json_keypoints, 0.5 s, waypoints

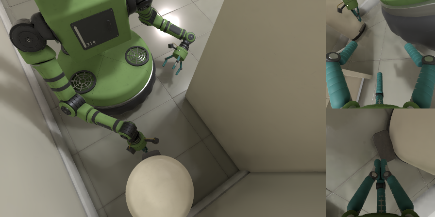R 550 -62 102, 38 11 -92, 93 -8 37, 2. L 221 317 144, 42 -85 -33, -91 -38 -17, 102. Camera 670 -87 1046, -27 23 -93, 54 84 6
{"right": {"points": [504.6, -75.6, 212.4, 539.5, -61.0, 98.0, 559.8, -62.8, 106.1]}, "left": {"points": [170.4, 418.2, 183.5, 165.2, 293.3, 133.6, 276.0, 339.9, 154.3]}}

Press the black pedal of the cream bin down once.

{"right": {"points": [541.9, -71.6, 169.8, 577.8, -55.3, 56.0, 596.5, -57.1, 63.5]}, "left": {"points": [169.7, 418.2, 182.7, 165.3, 293.0, 133.3, 275.8, 340.4, 154.1]}}
